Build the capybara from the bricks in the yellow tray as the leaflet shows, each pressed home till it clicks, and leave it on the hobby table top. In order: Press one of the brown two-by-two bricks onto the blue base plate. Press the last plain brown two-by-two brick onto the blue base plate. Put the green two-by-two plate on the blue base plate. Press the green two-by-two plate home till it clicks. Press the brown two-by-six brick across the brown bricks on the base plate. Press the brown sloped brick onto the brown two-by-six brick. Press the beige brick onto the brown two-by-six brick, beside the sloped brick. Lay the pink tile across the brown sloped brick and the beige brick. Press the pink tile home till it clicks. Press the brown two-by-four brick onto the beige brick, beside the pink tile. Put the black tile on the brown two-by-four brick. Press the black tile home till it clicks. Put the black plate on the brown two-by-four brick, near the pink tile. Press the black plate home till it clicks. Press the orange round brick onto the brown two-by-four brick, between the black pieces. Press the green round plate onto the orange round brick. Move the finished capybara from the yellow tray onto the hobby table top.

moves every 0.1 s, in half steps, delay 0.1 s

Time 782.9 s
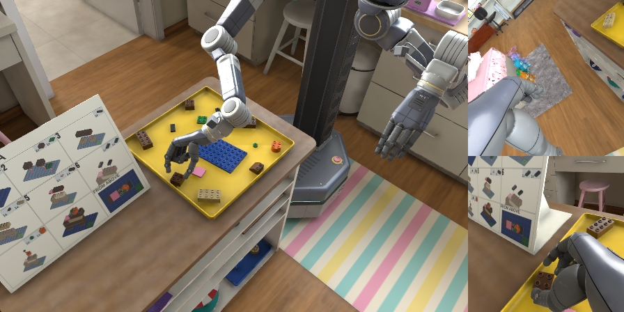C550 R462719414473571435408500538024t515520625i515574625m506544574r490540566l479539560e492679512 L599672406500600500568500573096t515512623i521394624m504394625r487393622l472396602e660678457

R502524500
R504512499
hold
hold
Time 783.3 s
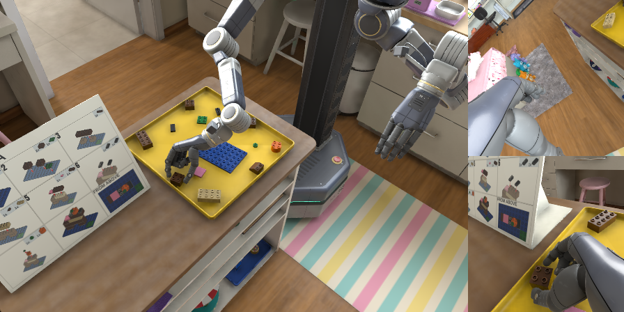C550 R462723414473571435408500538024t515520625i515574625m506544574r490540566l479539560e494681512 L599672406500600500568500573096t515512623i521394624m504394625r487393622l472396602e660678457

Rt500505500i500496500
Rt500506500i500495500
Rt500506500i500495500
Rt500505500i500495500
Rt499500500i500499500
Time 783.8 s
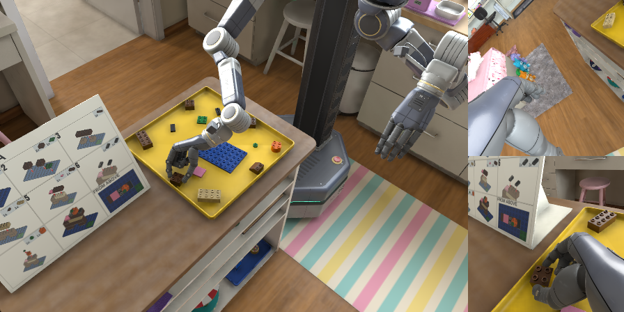C550 R462723414473571435408500538016t515525625i515570626m506544574r490540566l479539560e494681512 L599672406500600500568500573096t515512623i521394624m504394625r487393622l472396602e660678457

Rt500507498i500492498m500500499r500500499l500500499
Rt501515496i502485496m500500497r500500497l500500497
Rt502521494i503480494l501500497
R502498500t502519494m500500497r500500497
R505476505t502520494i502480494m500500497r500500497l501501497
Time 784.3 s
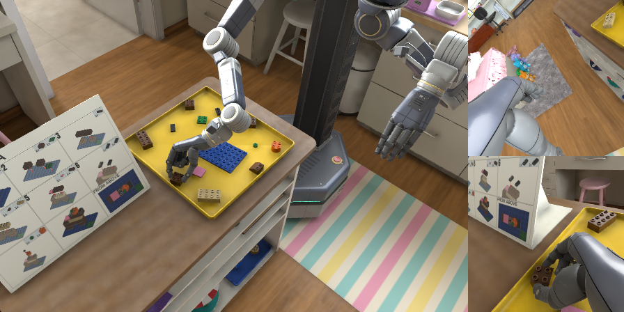C550 R462723414473571435408500538014t515527624i516568625m506544572r490540563l479539557e494681513 L599672406500600500568500573096t515512623i521394624m504394625r487393622l472396602e660678457

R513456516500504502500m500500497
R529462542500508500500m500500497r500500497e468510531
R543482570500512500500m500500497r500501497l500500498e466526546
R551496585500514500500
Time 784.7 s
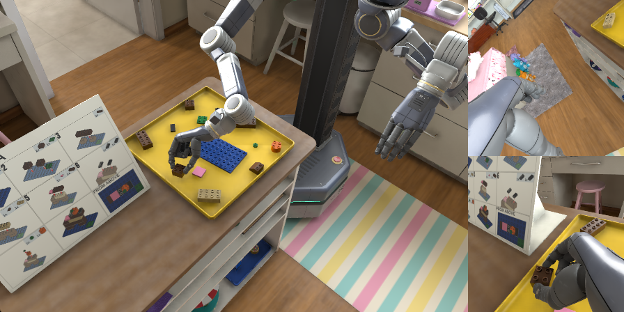C550 R466715421470571436409500542001t516535622i516558623m506544568r490540560l479540554e489683518 L599672406500600500568500573096t515512623i521394624m504394625r487393622l472396602e660678457

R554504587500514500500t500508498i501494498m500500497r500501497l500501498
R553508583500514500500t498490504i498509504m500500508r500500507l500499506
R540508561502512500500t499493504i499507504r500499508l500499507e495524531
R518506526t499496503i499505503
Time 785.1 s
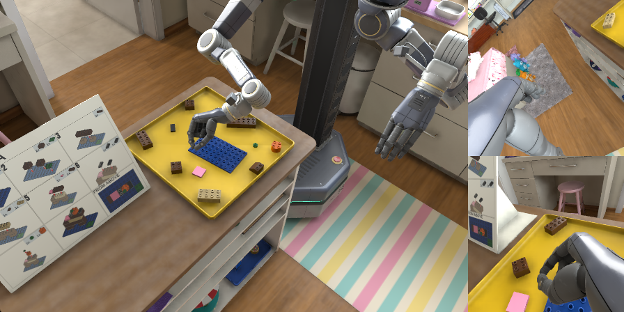C550 R475715438465570438413501550000t516541621i517554622m506543567r490541559l479540554e488690524 L599672406500600500568500573096t515512623i521394624m504394625r487393622l472396602e660678457

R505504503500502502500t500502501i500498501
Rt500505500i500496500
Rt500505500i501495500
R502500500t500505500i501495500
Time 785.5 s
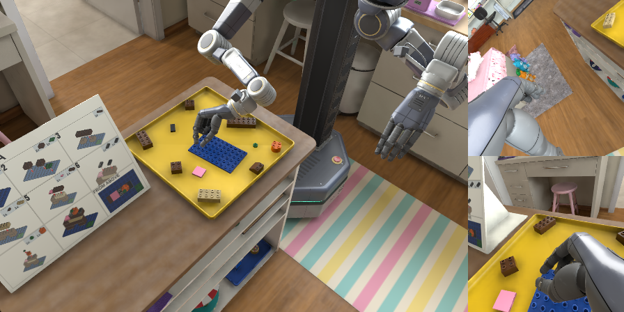C550 R477716442463571440415500552000t515538624i516557625m506544574r490540566l478539560e488691525 L599672406500600500568500573096t515512623i521394624m504394625r487393622l472396602e660678457

R497498496500496500500t500491500i499507500
R486490488502484500500t500481500i499517500
R477486479504472499500t500480500i499519500
R474488476504468497500
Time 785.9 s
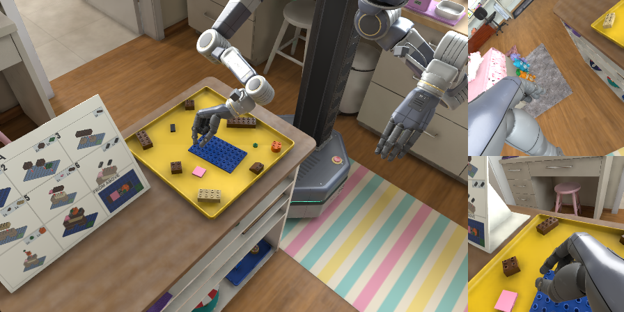C550 R475714440468571438411500545011t515528625i516565626m506544574r490540566l478539560e485690528 L599672406500600500568500573096t515512623i521394624m504394625r487393622l472396602e660678457

R474494474502468498500
R472498474502468500500e463490538
R472500474504468499500
R472500474504466499500
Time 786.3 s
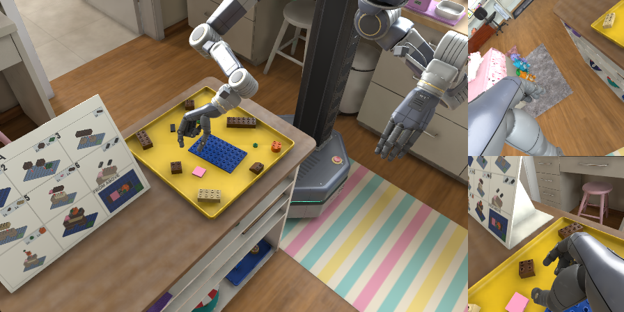C550 R469713434485573434402500522024t515519625i515574626m506544574r490540566l478539560e478687533 L599672406500600500568500573096t515512623i521394624m504394625r487393622l472396602e660678457

R472502474504466499500
R472504474504468499500
R474508474504470501500
R474512476502470502500e477484522
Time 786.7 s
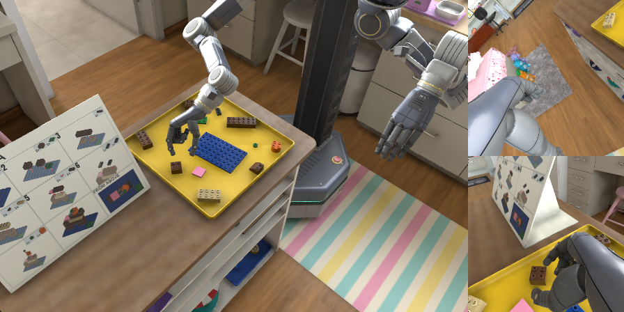C550 R464714429500575434400500500025t515519625i515574626m506544574r490540566l478539560e475686537 L599672406500600500568500573096t515512623i521394624m504394625r487393622l472396602e660678457

R481514481502476500500
R489508492502488500500
R500504498
hold
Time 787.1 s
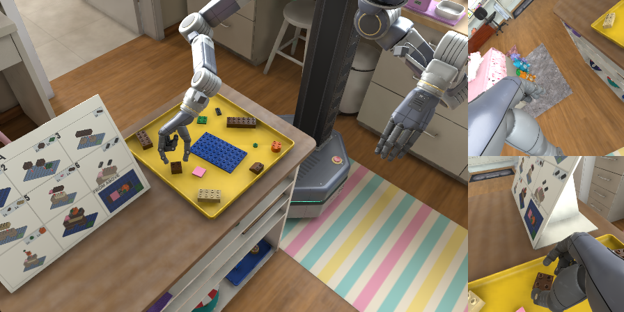C550 R460716425511577437401500483025t515519625i515574626m506544574r490540566l478539560e472683538 L599672406500600500568500573096t515512623i521394624m504394625r487393622l472396602e660678458

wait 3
R504502499
R506502499
hold
hold
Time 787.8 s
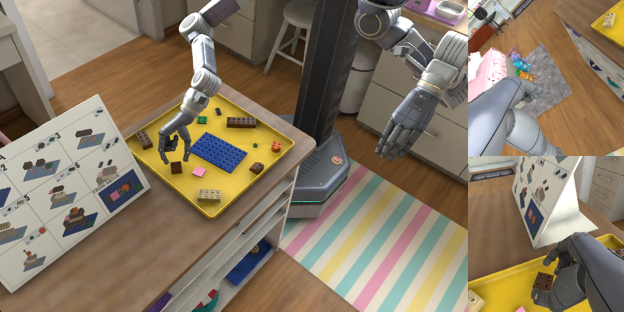C550 R460716425511577437401500483025t515519625i515574626m506544574r490540566l478539560e472683538 L599672406500600500568500573096t515512623i521394624m504394625r487393622l472396602e660678458

hold
R500518500
R498536500498500500500
R500536500
R502522500
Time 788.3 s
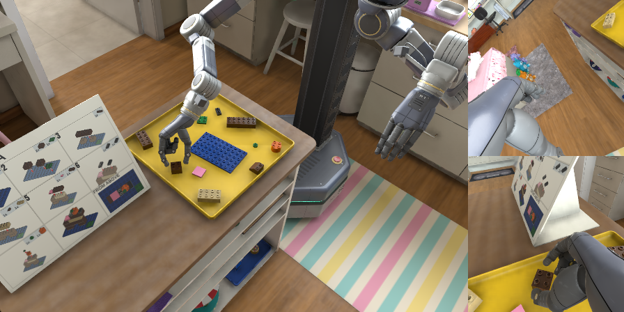C550 R460721425511576436401500483025t515519625i515574626m506544574r490540566l478539560e474686539 L599672406500600500568500573096t515512623i521394624m504394625r487393622l472396602e660678458

R502510500
R502504500
hold
Rt500505500i499495500
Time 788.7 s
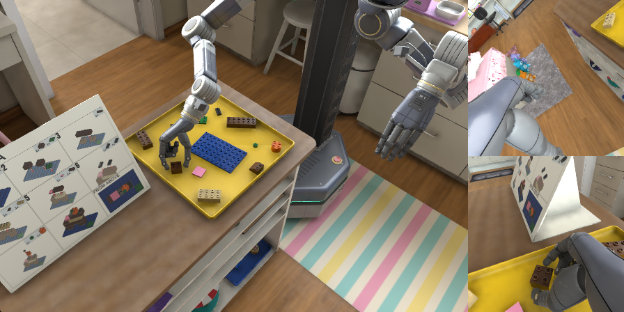C550 R460723425511576436401500483025t515519625i515574626m506544574r490540566l478539560e474686539 L599672406500600500568500573096t515512623i521394624m504394625r487393622l472396602e660678458

Rt500506500i499494500
Rt500506500i500493500
Rt500505500i500493500
Rt500501499i500497499
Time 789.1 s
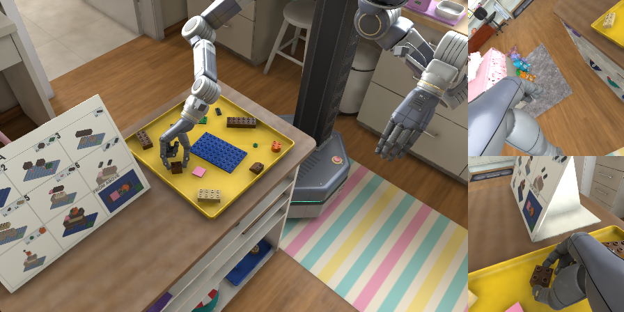C550 R460723425511576436401500483016t515525625i515568626m506544574r490540566l478539560e474686539 L599672406500600500568500573096t515512623i521394624m504394625r487393622l472396602e660678458

Rt500508498i501490497m500500499r500500499l500500499
Rt501516496i502484495m500500497r500500497l501500497
Rt502521494i503480494
R502496500t502521494m500500497r500500497l501501497
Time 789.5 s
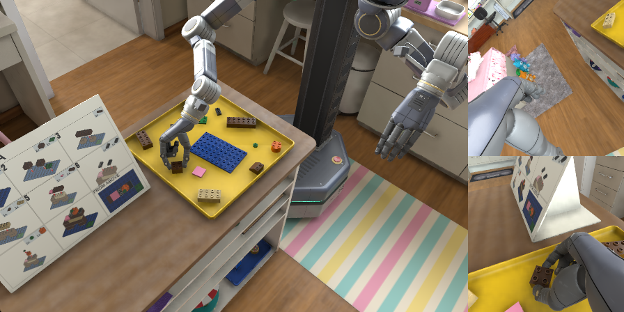C550 R460723425511576436401500483015t515525624i515566625m506544572r490540564l479539558e474686539 L599672406500600500568500573096t515512623i521394624m504394625r487393622l472396602e660678458

R506476501500496500500t502521494m500500497r500500497l501500498
R513456504500492500500m500500497r500500497l500500498e476482518
R528464512500482500500m500500497r500500497l500500498
R541484518500470500500
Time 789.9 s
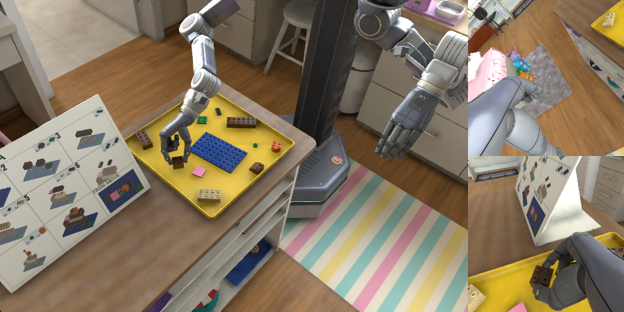C550 R462716426514576437402500478014t515526624i515567625m507544569r490540561l479540555e472684540 L599672406500600500568500573096t515512623i521394624m504394625r487393622l472396602e660678457

R550494521500466500500m500500497r500501497l500501498
R550496521500464500500
R549500519500464500500m500500497l500501498e480490543
R549502519500466500500m500500497r499501499e480486539
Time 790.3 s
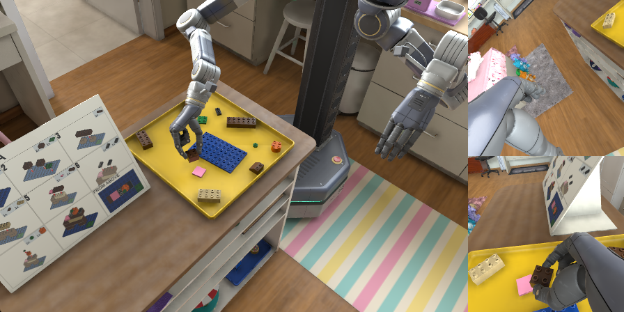C550 R474715431532576443413500451014t515526624i515567625m507544565r491541558l479541552e468684549 L599672406500600500568500573096t515512623i521394624m504394625r487393622l472396602e660678457

R550504521500466500500e481484537
R550504521500464500500
R551506519502464500500m500501499r500501499l500501499
R551508519502466500500
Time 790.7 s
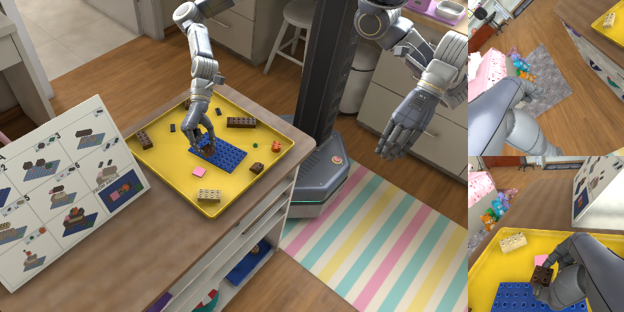C550 R485716436545576454429500430015t515526624i515567625m507544563r490541557l478541551e465680554 L599672406500600500568500573096t515512623i521394624m504394625r487393622l472396602e660678457

R547514517500468500500
R541518514500472500500
R524512509500484500500
R510504502e492488511
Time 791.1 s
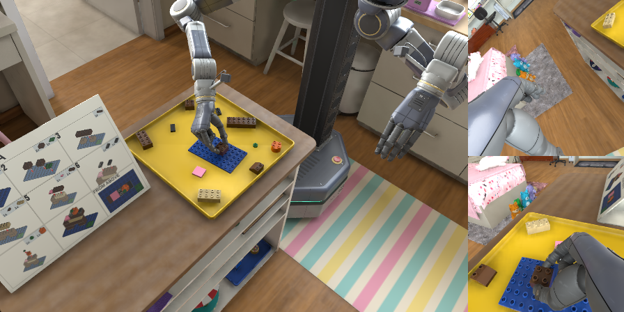C550 R493718440553576463443500418015t515526624i515567625m507545562r490542556l478542551e463678555 L599672406500600500568500573096t515512623i521394624m504394625r487393622l472396602e660678457

hold
hold
R502506500
R500510498500498500500
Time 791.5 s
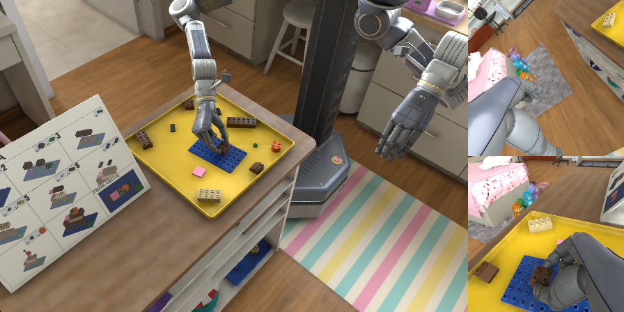C550 R493718440554576464444500417015t515526624i515567625m507545562r490542556l478542551e463677555 L599672406500600500568500573096t515512623i521394624m504394625r487393622l472396602e660678457

R500510500
R502508500
R504512499
R504514499
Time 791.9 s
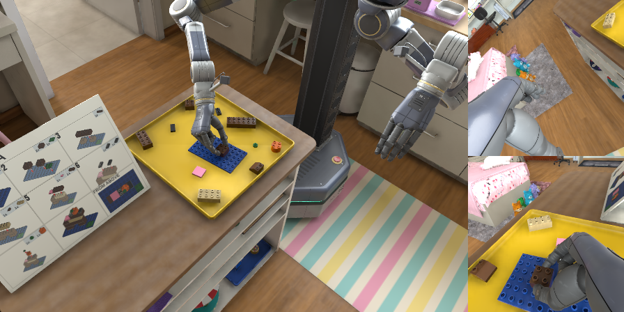C550 R493720440554576464445500417015t515526624i515567625m507545562r490542556l478542551e463677555 L599672406500600500568500573096t515512623i521394624m504394625r487393622l472396602e660678457

R504518501
R504524501
R504522499
hold
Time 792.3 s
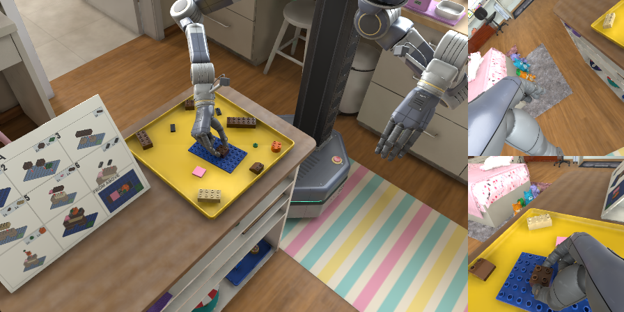C550 R492722440554576463445499417015t517526624i515566625m507545562r490542556l478542551e463679555 L599672407500600499568500573096t515512623i521394624m504394625r487393622l472396602e660678457

hold
R506508501
R506502501t499515496i502485496r500501500
R506502499t500505499i501495499
Rt501499500i500501500r500499500
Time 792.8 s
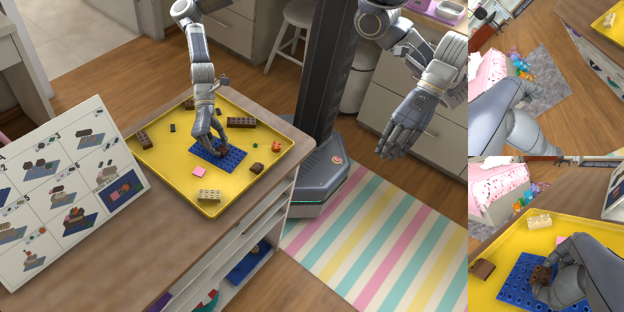C550 R492722440554576464445500417015t516526624i515567625m507545562r490542556l478542551e463678555 L599672406500600500568500573096t515512623i521394624m504394625r487393622l472396602e660678457

Rt501498500i500502500r500499500
R504502501t501497500i500503500
Rt500496500i500503500
Ri500503500
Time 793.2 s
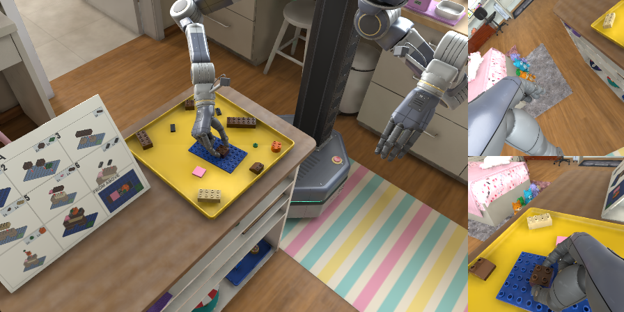C550 R493722440554576464445500417020t517523624i515570626m507545562r490542556l478542551e463678555 L599672406500600500568500573096t515512623i521394624m504394625r487393622l472396602e660678457

Ri500503500m500499504r500499502l500499501
Rt499500500m500499506r500499506l501498505
Rt499500500m500500506r500499505l500498504
R502496502500502500500m500500506l501498504
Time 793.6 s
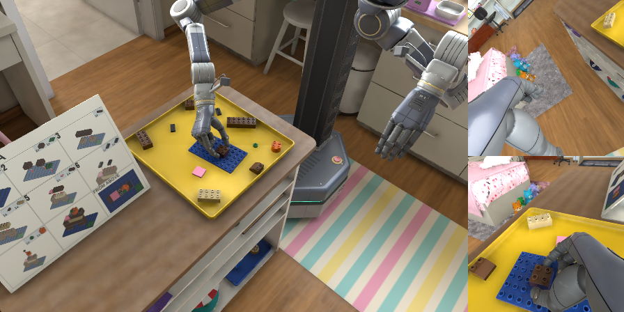C550 R493722440554576464445500417023t516520624i515573626m507544567r490540560l478540554e463678555 L599672406500600500568500573096t515512623i521394624m504394625r487393622l472396602e660678457

R498476512500506500500t499500500m500500505r500500502l501498503
R490456528500514498500m500499505r500500502l501499503
R481458549497522496500r500500502e498508569
R475474564495528497500t500504500i500495500r500500503l500501502e509524588
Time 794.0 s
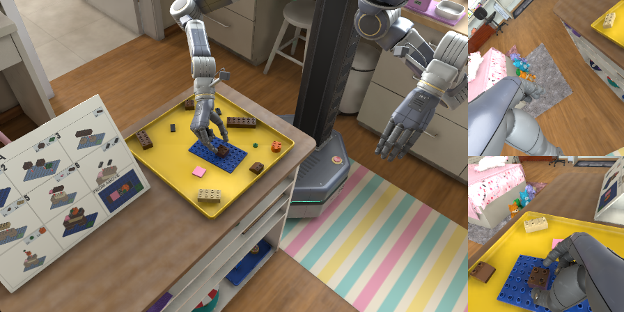C550 R490715444552575460438500421023t515520624i515573626m507543573r490540563l479538558e463680563 L599672406500600500568500573096t515512623i521394624m504394625r487393622l472396602e660678457

R472484571495532497500t500512500i501487500e524538593
R472490571495534495500e536544592
R474496571495532495500t500509500i500493499
R474500571495532497500t500503500i500497500
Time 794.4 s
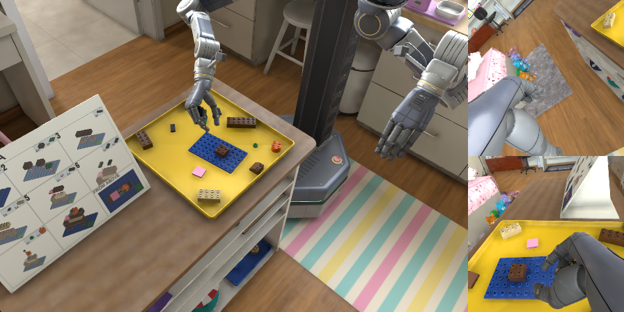C550 R483711459542572445421500439007t515531624i516562626m507543574r490540566l479539559e471690581 L599672407500600500568500573096t515512623i521394624m504394625r487393622l472396602e660678457

R472500569495532497500t500499500i500498500
R474502569495532497500t500505498i501491498m500500499r500500499l500500499e562528576
R474504569496532499500t500501500i500500499m499500500r500500501l500500501e565522571
R474506569496532499500i500502500l500500501e573520568
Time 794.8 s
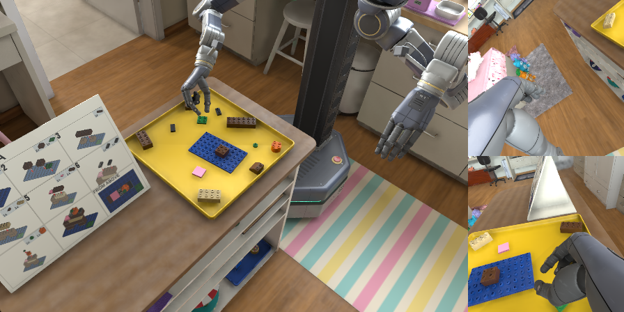C550 R476711473531569434409500458003t515533624i516558625m507543574r490540566l479539559e481697592 L599672406500600500568500573096t515512623i521394624m504394625r487393622l472396602e660678457

R474508569496532499500i499505501r500500501e574516564
R474510567496532499500e570506560
R476514558496528499500e549492555
R483518545496522499500e528480550
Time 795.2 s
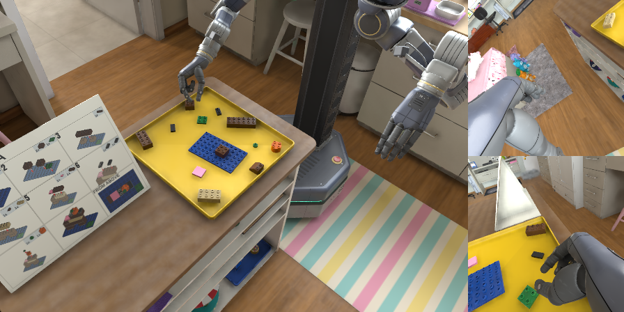C550 R469712488514565426402500482003t515533624i516560625m506543574r490540566l479539560e498702604 L599672406500600500568500573096t515512623i521394624m504394625r487393622l472396602e660678457

R492512526498512500500e511482535
R499506508
hold
hold
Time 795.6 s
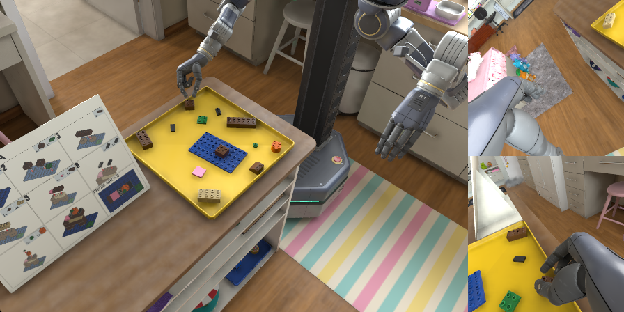C550 R465714494506564423400500492003t515533624i516560625m506543574r490540566l479539560e502701609 L599672406500600500568500573096t515512623i521394624m504394625r487393622l472396602e660678457

R502522500502500500500e488482516
R500542500e483476519
R502536498e484478517
R504522499500498500500e482476517
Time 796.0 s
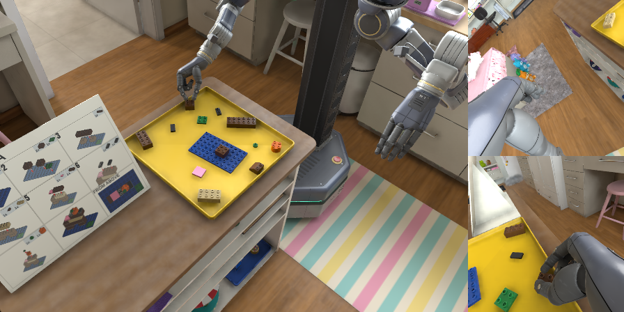C550 R465718494506564424400500492003t515533624i516560625m506543574r490540566l479539560e501699610 L599672406500600500568500573096t515512623i521394624m504394625r487393622l472396602e660678457

R509510503500488500500e464452530
R511506506502478500500
R509508507502470500500
R509508505502468500500
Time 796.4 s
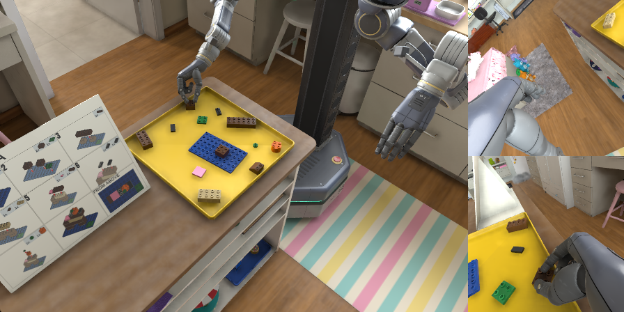C550 R466720495514564425402499481004t515533624i516562626m506543574r490540566l479539560e492688616 L599672406500600500568500573096t515512623i521394624m504394625r487393622l472396602e660678457

R509508503502468498500
R506506501502470498500i499497500
R504502499502482500500t499500500
R504494499i499496499
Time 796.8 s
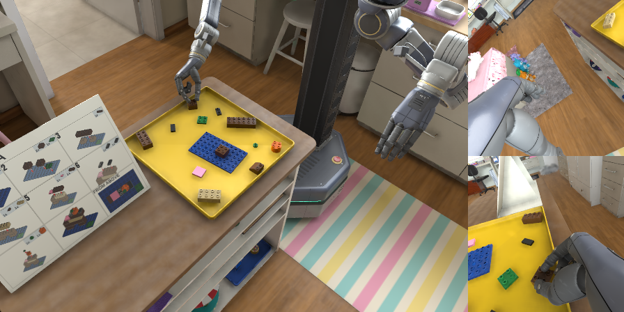C550 R467720496530564429408500461005t516533624i516563626m506543574r490540566l479539560e482675618 L599672406500600500568500573096t515512623i521394624m504394625r487393622l472396602e660678457

R506478499i500496499
R506464499
R504474499i500501500
R504492497
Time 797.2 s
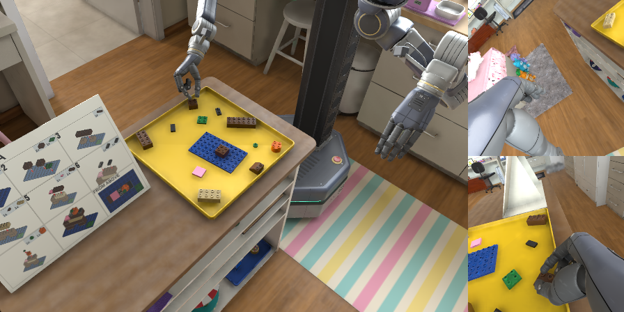C550 R468715496531565430409500459003t515533624i516559625m506543574r490540566l479539560e478669618 L599672406500600500568500573096t515512623i521394624m504394625r487393622l472396602e660678457

hold
hold
R504492497507506503500t500496500i499505500
R505486495511514504500t500488500i499513500
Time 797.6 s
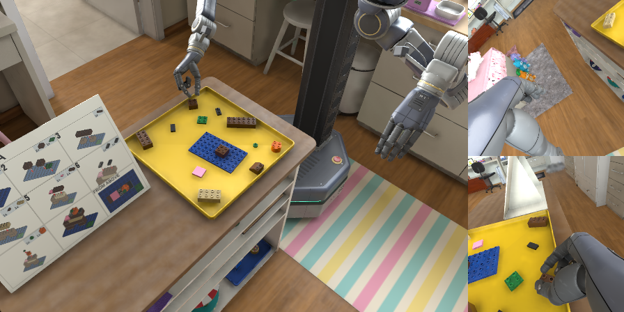C550 R468714496531565430409500459004t515533624i516560625m506543574r490540566l479539560e478669618 L599672406500600500568500573096t515512623i521394624m504394625r487393622l472396602e660678457

R507492495515518506500t500488500i499513500e492510487
R505502495515520506500e489514479
R505514495513518504500
R505522495513514504500
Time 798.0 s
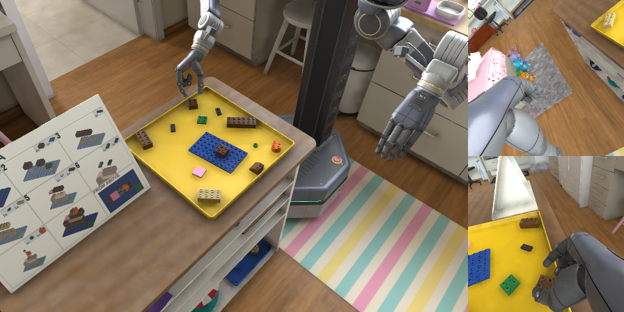C550 R468713495519573434404500472022t515521624i515573625m506543574r490540566l479539560e476675611 L599672406500600500568500573096t515512623i521394624m504394625r487393622l472396602e660678457

R504516497509508503500
hold
hold
R504502499
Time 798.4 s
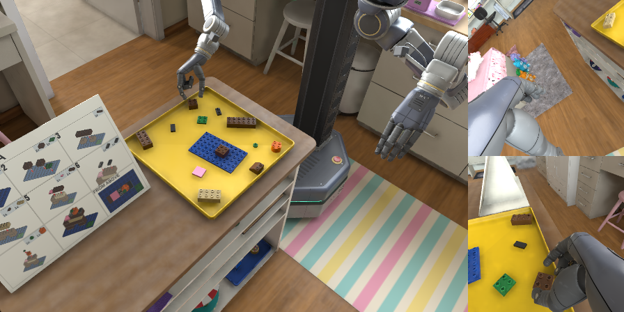C550 R468716495515576437403500477023t514520624i515574625m506543574r490540566l479539560e475677609 L599672406500600500568500573096t515512623i521394624m504394625r487393622l472396602e660678457

R504504497
R502520498
R502536498
R502534498500502500500
R502524500
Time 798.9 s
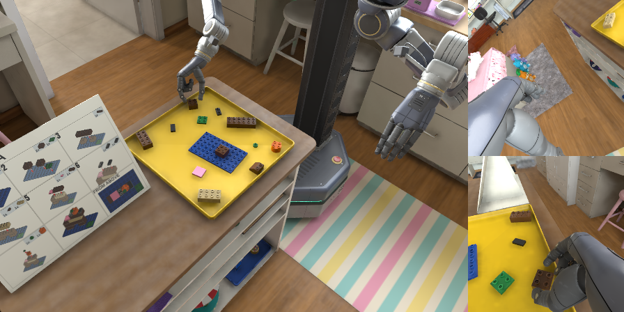C550 R467721495515577437403500478023t514520624i515574625m506543574r490540566l479539560e478681609 L599672406500600500568500573096t515512623i521394624m504394625r487393622l472396602e660678457

R504512499
hold
hold
Rt500505500i500496500
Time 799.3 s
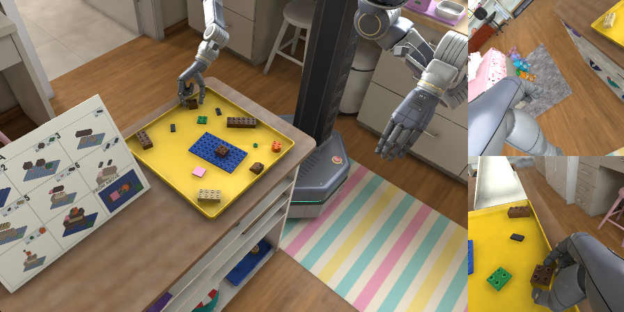C550 R468723495514577437402500478023t514520624i515574625m506543574r490540566l479539560e479682609 L599672406500600500568500573096t515512623i521394624m504394625r487393622l472396602e660678457

Rt500506500i500495500
Ri500495500
Rt500505500i500495500
Rt501500500i500499500
Rt501507498i501492498m500500499r500500498l500500499
